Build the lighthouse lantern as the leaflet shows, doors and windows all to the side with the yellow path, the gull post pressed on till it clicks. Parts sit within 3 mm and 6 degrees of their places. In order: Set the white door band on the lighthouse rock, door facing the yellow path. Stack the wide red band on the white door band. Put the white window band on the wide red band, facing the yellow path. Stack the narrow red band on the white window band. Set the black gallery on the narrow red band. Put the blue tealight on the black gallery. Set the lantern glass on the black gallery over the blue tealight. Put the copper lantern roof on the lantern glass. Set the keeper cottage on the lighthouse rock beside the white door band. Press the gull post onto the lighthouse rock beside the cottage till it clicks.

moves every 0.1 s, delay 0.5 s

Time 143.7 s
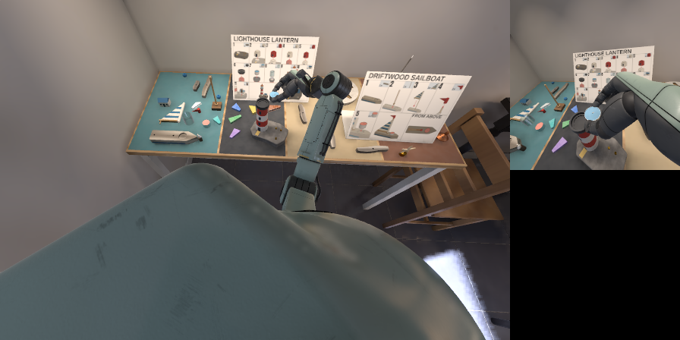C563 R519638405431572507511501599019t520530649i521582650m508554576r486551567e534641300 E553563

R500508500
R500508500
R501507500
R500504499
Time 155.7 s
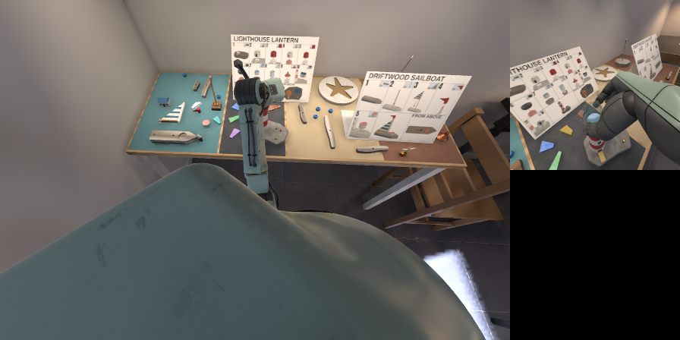C563 R509638406475580555591501541026t521525649i519587650m508554576r487552568e505649292 E553563

R502503495509500504500
R501503496t500510498
R500501498502500501500
hold
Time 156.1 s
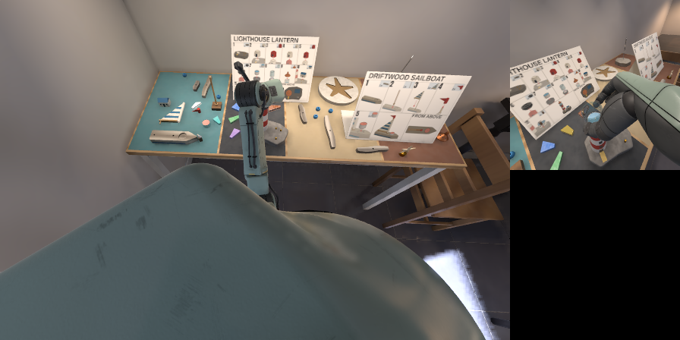C563 R509640406474578557591501541026t521525649i519587650m508554576r487552568e505650291 E553563

hold
hold
Rt500508499i501492498
Rt500503500i500497500
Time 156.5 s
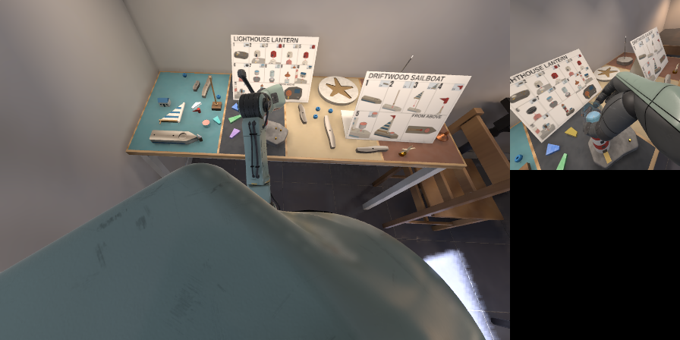C563 R509641405471572563591501541026t521525649i519587650m508554576r487552568e506653284 E553563

Rt500499500i500501500
hold
Rt500499500i500501500
Ri500501500
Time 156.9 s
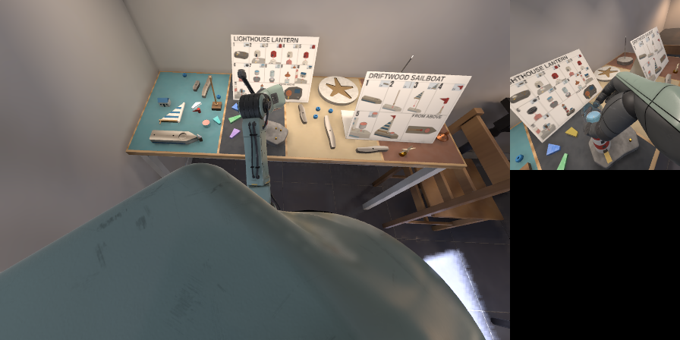C563 R509641405471571564591501541026t520525648i519587650m508554576r487552568e506654284 E553563

Rt500497500i500503500
Rt500494500i500507500m500499504r500499503
Rt500495500i500505500m500498508r500499506
Rt500498500m500498509r500499506
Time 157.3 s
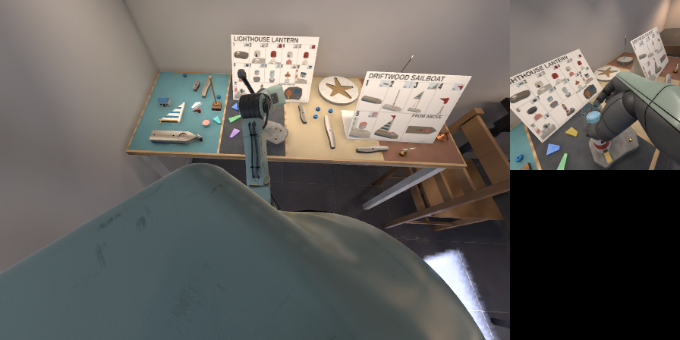C563 R509641405471571564591501541029t520523649i519588650m508554576r487552568e506654284 E553563

Rm500500507r500499507
Rm499501506r500499506
Rr500498505
Ri500500499
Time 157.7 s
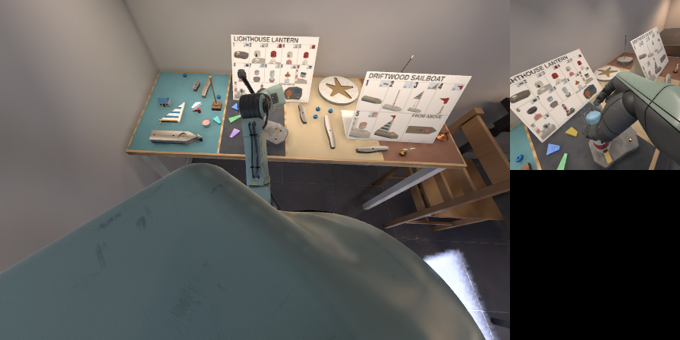C563 R509641405471571564591501541035t520519649i519593651m508553578r487551569e506654284 E553563

Rm500500501
hold
hold
R503494494t499498500i500502500
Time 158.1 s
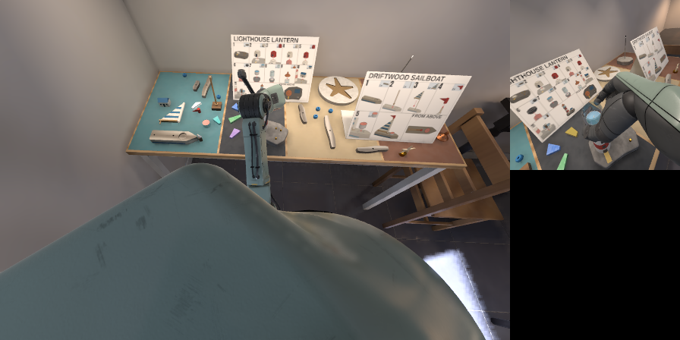C563 R509641405471571564591501541036t520518649i519594651m508552588r487549578e506654284 E553563

R507486486
R510478478t500497500i500503500
R513474474t500502500i500498500
R514477476t500506500i500494500
R516484480500499499500t500510500i500491500
R526495485500497499500t500511500i500489500
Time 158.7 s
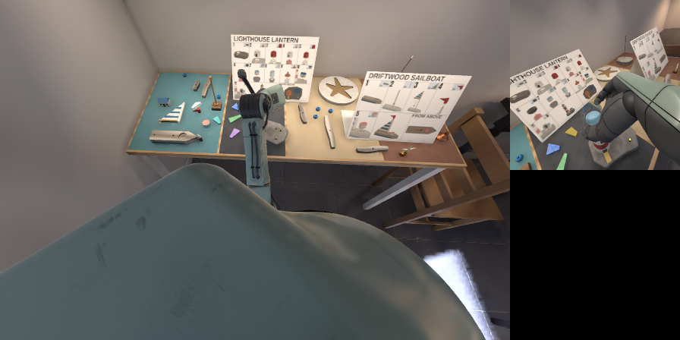C563 R509640404471571564591501541037t520518649i519594650m508552589r487548580e507654283 E553563

R537505489500496500500t500502500i500497500
R547513492500495501500t500503500i500496500m500500499r500500499
R553519493500494500500t500499500i500499500m500500501r500501500
R555521494500493500500t500504500i500496500r500500501
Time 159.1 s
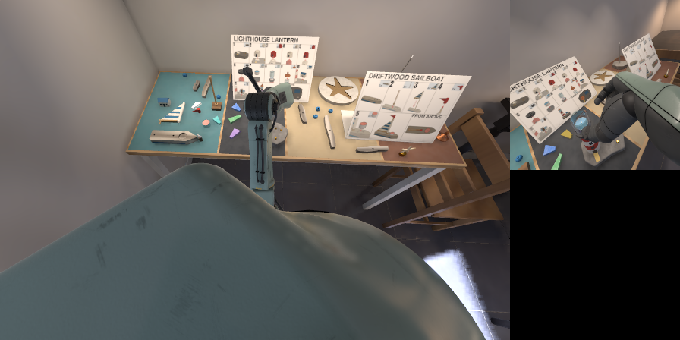C563 R515630394471571564591501541036t519518649i519594650m508552589r487548580e508654283 E553563

R555521494500493500500t500505500i500496500r500500501
R555519493500494500500t500501500i500499500
R555518492500494500500t500505499i500496499m500501499r500500499
R555518491500494500500t500501500i500499500m500501500
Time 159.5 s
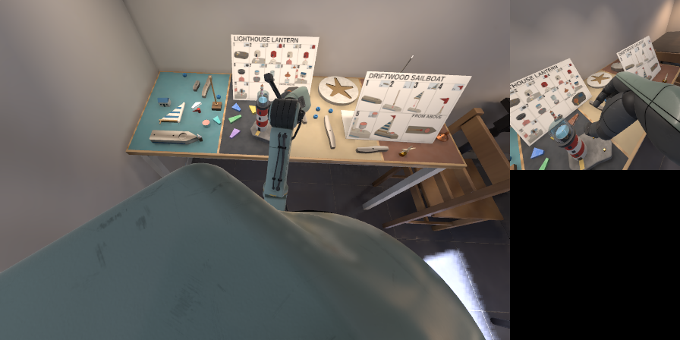C563 R533632388466571562588501547024t519526649i520586650m508552589r487548579e518657276 E553563

R556517491501494500500t500502500i500499500
R556517491501494500500t500504499i500496499m500500499r500500499
R555517491500494500500t501509498i501491498m500500496r500500496
R555518491500493500500t500499500i500502500m500500501r500500501
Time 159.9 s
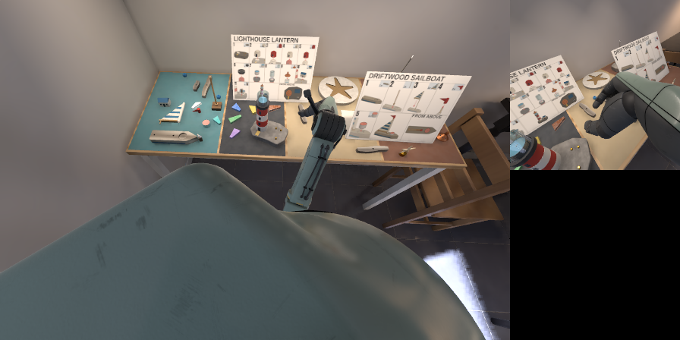C563 R554640385460571558583501556019t519530649i520583650m508552590r487548580e526657272 E553563

R555517492500493500500t500501500i500501500m500500501r500500501
R550515492500495499500t499495501i499504501m500500503r500500503
R542512493500496499500t500497501
R529509495500497500500
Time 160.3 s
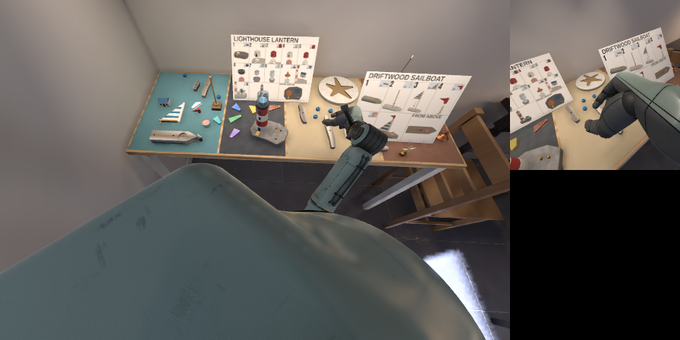C563 R579648382454571554577501564016t519532648i520581649m508553589r487548579e537655272 E553563

R517505498500498500500
R508503499
hold
hold
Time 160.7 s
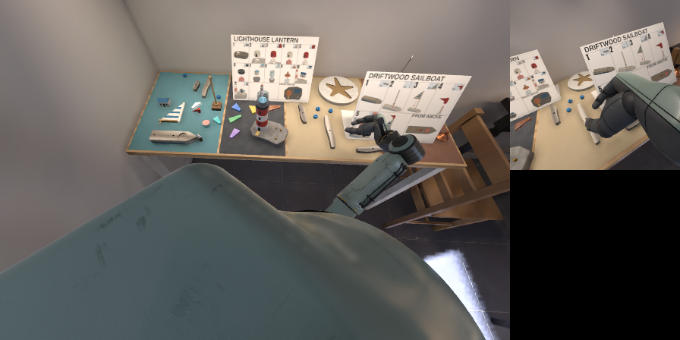C563 R602656378448570549569501572013t520534648i521580649m508552589r487548579e551649274 E553563

hold
B502500499
B508500496
B517500493
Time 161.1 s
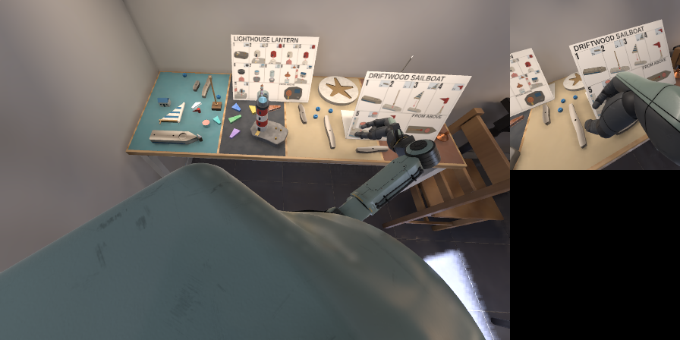C563 R611659376446570547566501575016t519532649i520581650m508552590r487548580e558645275 E553563

R502501501500500500500 B527500492
B535500493
B542501491
B548501487
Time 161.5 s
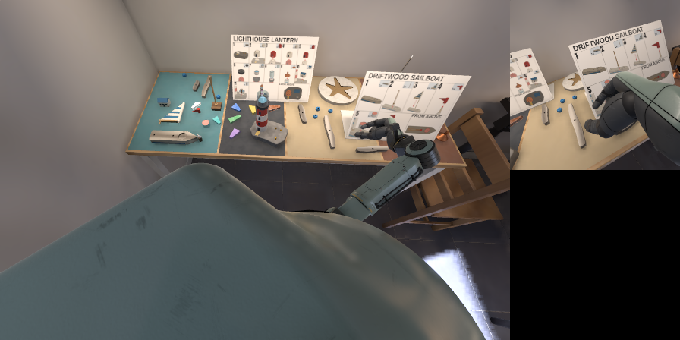C563 R611658376447570547567501575016t519532649i520581650m508552590r487548580e558645275 E553563

B553501481
B557501477
R502501499 B559501475
B559500473
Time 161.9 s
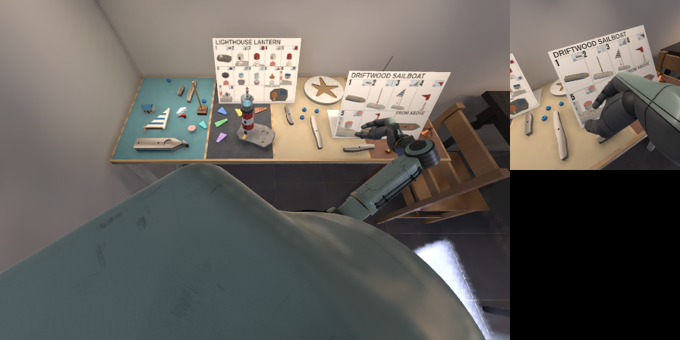C563 R611658376447570547567500574016t520532649i520581650m508552590r487548580e558645275 E553563

B558500472
B556500473
B551501474
B546501475
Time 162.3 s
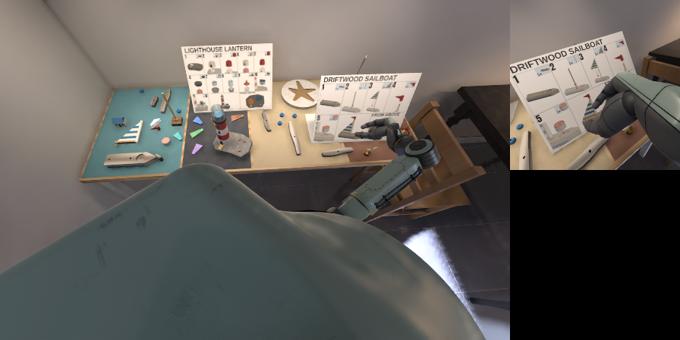C563 R611658376447571547567501574016t520532649i520581650m508552590r487548580e558645275 E553563

B540501476
R499498499 B532501479
B523501484
R498498499 B515501489
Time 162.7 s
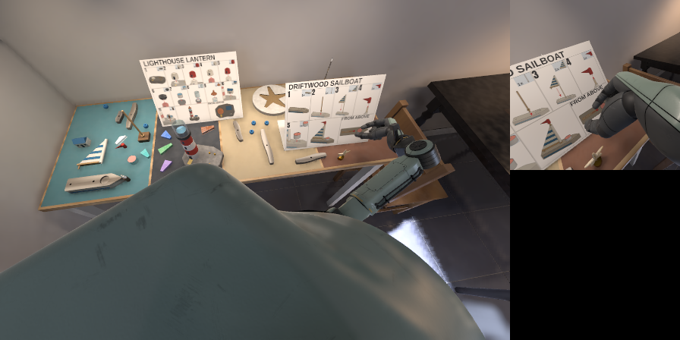C563 R611659376447570547567501575016t520532649i520581650m508552590r487548580e560645276 E553563

hold
R498499500
hold
hold
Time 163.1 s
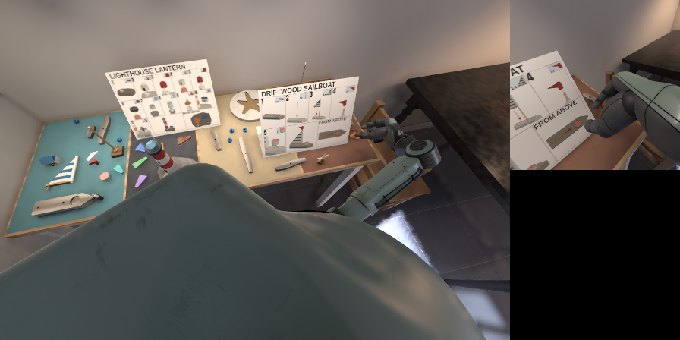C563 R611659376447570547567501575016t520532649i520581650m508552590r487548580e558645274 E553563

hold
hold
hold
hold
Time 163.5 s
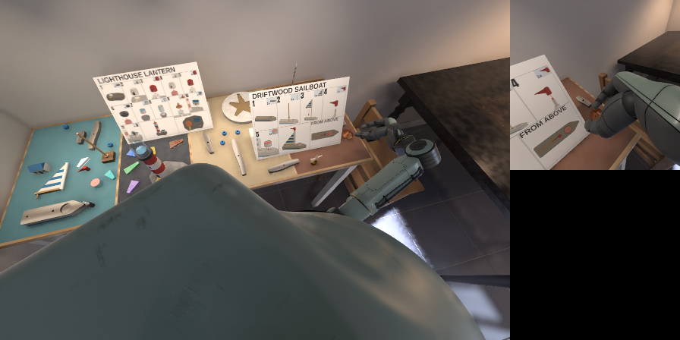C563 R611659376447570547567501575016t520532649i520581650m508552590r487548580e558645275 E553563

hold
hold
R507507502500502500500 B500500500
R514514504501504500500
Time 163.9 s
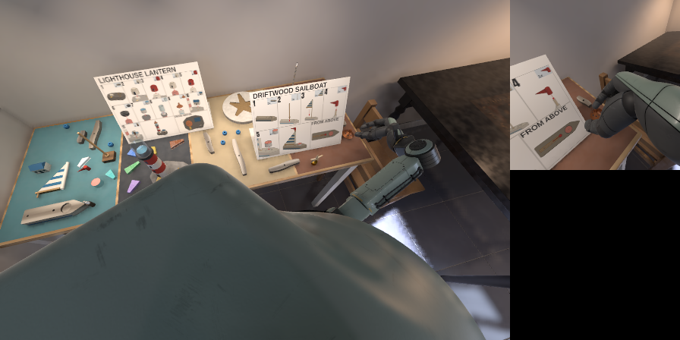C563 R611659376447570547567501575016t520532649i520581650m508552590r487548580e558645275 E553563

R521521507501507501500
R527525508501509501500
R526525508501508500500
R521521506501507500500
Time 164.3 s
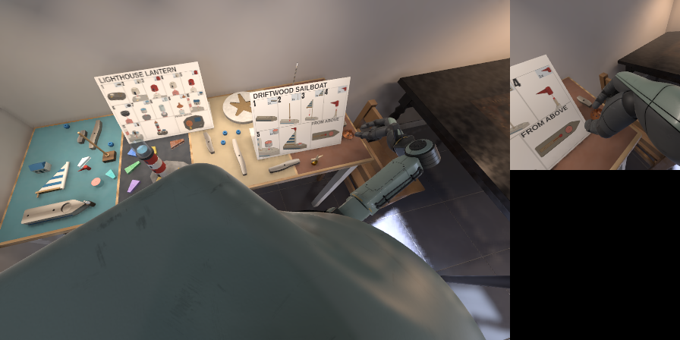C563 R611658376447570547567501575016t520532649i520581650m508552590r487548580e558645275 E553563

R515514504501505500500
R509509502501503499500
R505504501500502499500
R502502501500502500500
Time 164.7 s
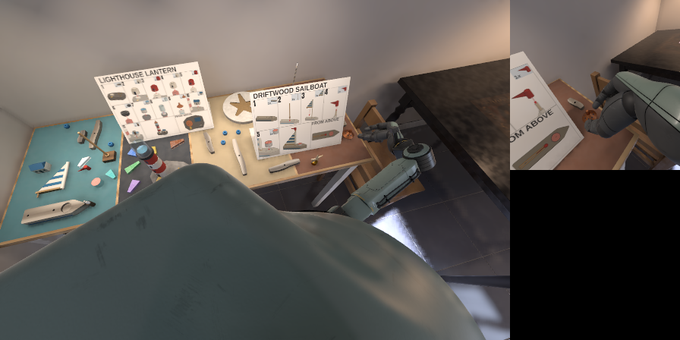C563 R620667380450569553573501568016t520532649i520581650m508552590r487548580e560643276 E553563

hold
R500501500
hold
hold
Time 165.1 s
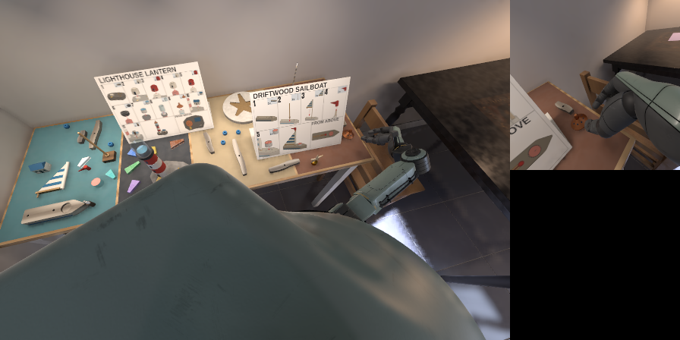C563 R627674382454568557578500563016t520532649i520581650m508552590r487548580e563641277 E553563

hold
R498504509t500502500i500498501
R496509519t500504499i500499500
R490515526t501510498i501493499m500500498r500500498
R485521528t500502500i500497500m499500500r500500499
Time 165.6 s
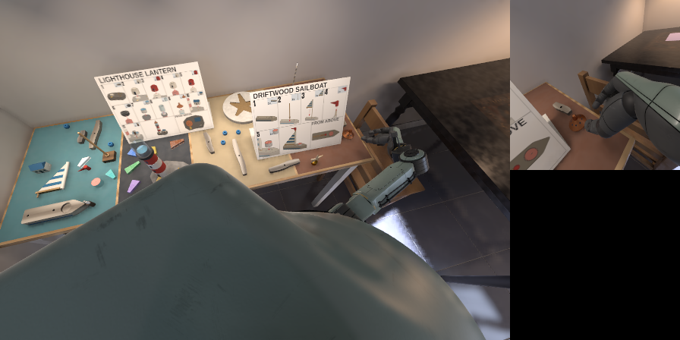C563 R628674382455568558579500562016t520532649i520581650m508552590r487548580e563641277 E553563

R484521524t500502500i500497500m499500500
R485517519t500506498i501492498m500500497r500501497
R488514513t499500500i500498500m500500501r500500501
R493510509t499501501i500498501
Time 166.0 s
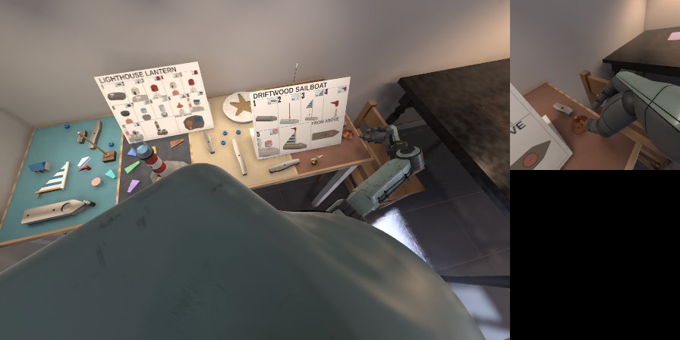C563 R627677388455568558579500562013t520534648i520580650m508552590r487548580e563640280 E553563

R496505505
Rt500502501i500496501
Rt500504500i501494500
Rt500505500i501493500
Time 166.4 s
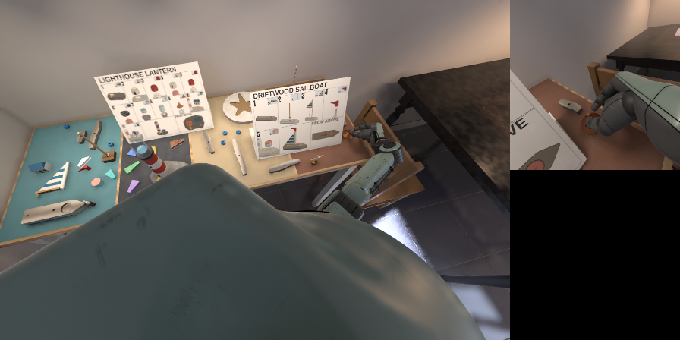C563 R620686398454568558578500562003t520541647i521573649m508552587r487549577e562638285 E553563

Rt500502499i500496499
Rt501509497i502490496m500500498r500500498
Rt502516494i503483493m501500496r500500496
Rt502520493i503481492
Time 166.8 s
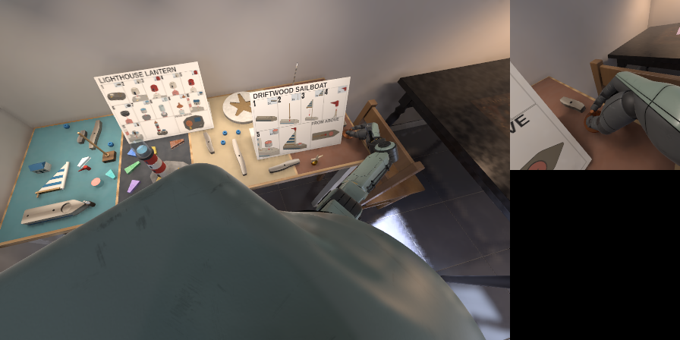C563 R618688399455568558579500562003t519540649i521572651m507552590r487548580e561637287 E553563

R500498500i503482493m500500496r500500496
R502488498499502499500m500500496r500500497
R506478494497505498500m500500496r500500497
R510473488495509497500m500500496r500501497
